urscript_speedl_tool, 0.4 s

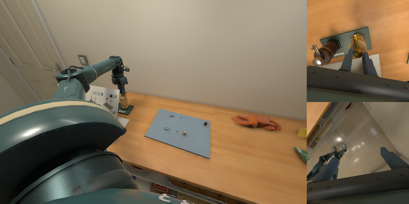R 636 191 -239, 0 100 0, 68 0 -73, 110. L -218 410 662, 1 100 1, 72 0 -69, 24. Base. Head 47 37. Camera 1445, 0 60 80, 100 0 0

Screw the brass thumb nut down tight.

speedl(in_tool([0.000, 0.000, 0.000, 0.00, 0.00, 0.00]), a=5) # right
rq_move(0) # right
speedl(in_tool([0.000, 0.000, 0.000, 0.00, 0.00, 0.00]), a=5) # left
rq_move(171) # left
set_base([0.000, 0.000, 0.000])
set_head([0.00, 0.00])
